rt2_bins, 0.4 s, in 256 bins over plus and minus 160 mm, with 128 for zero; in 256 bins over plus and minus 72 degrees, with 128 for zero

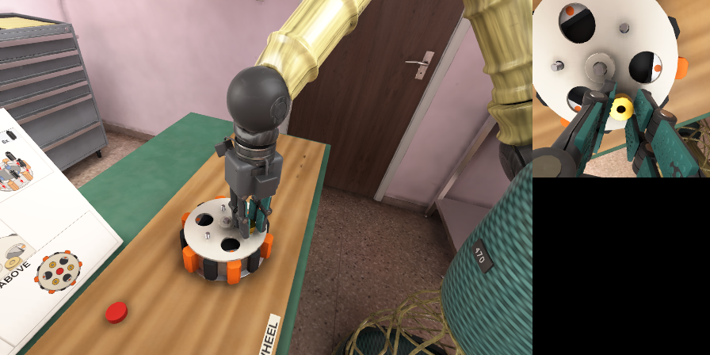R 614 67 106, -1 1 -100, -66 -75 0, 22. Camera 518 389 463, 18 -78 -60, -95 -30 10

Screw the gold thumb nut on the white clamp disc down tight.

0 128 128 129 127 128 74 171
